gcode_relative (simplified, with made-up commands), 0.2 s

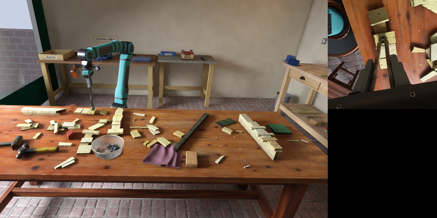R 395 -134 1009, 1 3 -100, 100 1 1, 30. Base. Camera 1882 379 1543, -90 3 -44, 2 100 4

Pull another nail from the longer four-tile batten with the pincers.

G91 G1 X-0.4 Y16.7 Z-0.9 A-5.3 B-0.3 C0.0 S0.0
